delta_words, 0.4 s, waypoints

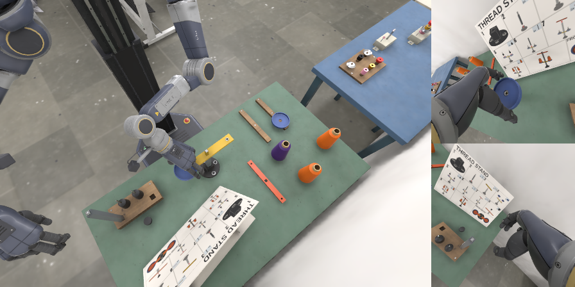R -398 547 11, 0 100 0, 78 0 -62, 48, tips 15 15 124, 24 78 125, 7 78 125, -10 40 66, -22 39 60. L -120 723 221, 1 100 2, -91 0 42, 96, tips 15 11 123, 24 -104 125, 6 -105 125, -10 -41 64, -22 -39 57. Base. Camera 900, -1 92 40, 100 1 0

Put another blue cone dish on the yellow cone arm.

R right 0t500501500i500500500m500499500r500500500l500500500 L right 3 up 25 away 3 tipaway 0t500500500i500500500m500500500r500500501l501500502 B500500500
